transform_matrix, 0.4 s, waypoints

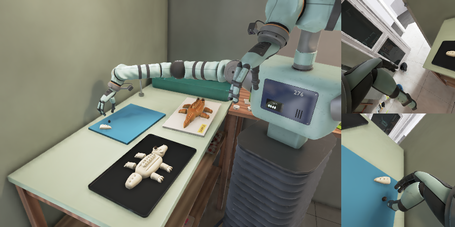R 471 -674 930, 0 0 -100, 100 0 0, 32, tips 12 17 104, 18 61 105, 3 61 105. L 467 26 1266, 0 0 -100, -100 0 0, 81, tips 13 10 103, 18 -89 104, 3 -90 105. Base. Camera 936 278 1474, -60 -65 -47, -74 67 2
right matrix: -0.001 1.000 0.005 0.471 1.000 0.001 0.000 -0.674 0.000 0.005 -1.000 0.930; gripper: 0.032; thumb: 0.012 0.017 0.104; index: 0.018 0.061 0.105; middle: 0.003 0.061 0.105
left matrix: 0.001 -1.000 0.002 0.467 -1.000 -0.001 -0.001 0.026 0.001 -0.002 -1.000 1.266; gripper: 0.081; thumb: 0.013 0.010 0.103; index: 0.018 -0.089 0.104; middle: 0.003 -0.090 0.105
base: 0.000 0.000 0.000

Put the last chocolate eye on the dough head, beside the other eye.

right matrix: -0.004 1.000 0.002 0.472 1.000 0.004 0.000 -0.674 0.000 0.002 -1.000 0.892; gripper: 0.020; thumb: 0.012 0.023 0.104; index: 0.017 0.055 0.105; middle: 0.003 0.054 0.105
left matrix: 0.001 -1.000 -0.001 0.467 -1.000 -0.001 0.001 0.025 -0.001 0.001 -1.000 1.266
base: 0.000 0.000 0.001
